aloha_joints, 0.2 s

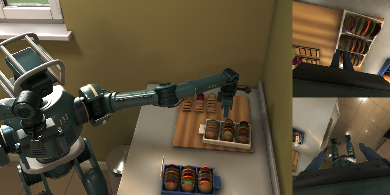R joints 152 18 -110 85 -33 99 -119, 348 -57 377, 0 0 -100, 0 -100 0, 110. L joints 111 42 98 49 62 84 -42, 278 752 105, -1 1 -100, 72 -70 -2, 12. Torso joints 341. Base. Camera 1137 -95 1136, -70 36 -62, 50 86 -7
[1.945, 0.732, 1.707, 0.847, 1.090, 1.465, -0.737, 0.11, 2.658, 0.319, -1.927, 1.492, -0.570, 1.735, -2.077, 1.00, 0.341, 0.000, 0.000, 0.000]

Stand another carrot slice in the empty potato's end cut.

[2.001, 0.717, 1.660, 1.018, 1.082, 1.423, -0.877, 0.11, 2.658, 0.319, -1.927, 1.492, -0.570, 1.735, -2.077, 1.00, 0.341, 0.000, 0.000, 0.000]
